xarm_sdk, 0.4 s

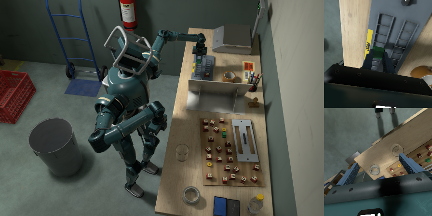R 360 -210 346, 0 0 -100, 0 100 0, 110. L 180 727 89, -1 1 -100, 94 34 -1, 25. Base. Camera 823 -923 1560, -34 55 -76, 87 50 -3
right.set_servo_cartesian([359.6, -210.2, 345.9, 180.0, 0.0, 180.0])
right.set_gripper_position(850)
left.set_servo_cartesian([180.4, 727.2, 88.5, -179.6, -0.4, 110.1])
left.set_gripper_position(192)
base.move(0.0, 0.0, 0.0)

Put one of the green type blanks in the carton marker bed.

right.set_servo_cartesian([359.8, -209.9, 346.1, 180.0, 0.0, 180.0])
left.set_servo_cartesian([182.6, 727.5, 50.6, -179.7, -0.4, 110.1])
left.set_gripper_position(0)
base.move(0.0, -0.1, 0.0)
